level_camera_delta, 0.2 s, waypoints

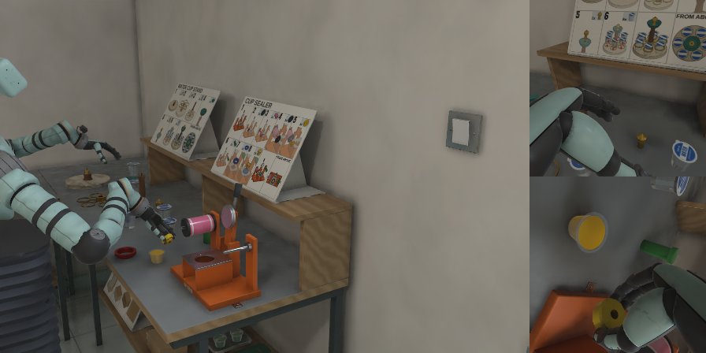R -305 625 1513, 63 62 -46, 30 36 89, 31, tips 13 16 104, 18 60 105, 3 59 105. L -594 478 1960, 68 70 -21, -31 0 -95, 76, tips 13 5 104, 18 -83 106, 3 -84 105. Base. Camera 731, 0 27 96, 100 0 0

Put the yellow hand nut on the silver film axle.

R497493491486489495485t501516496i500489497m500496499 L500500500500500500501m500500500 B500500500
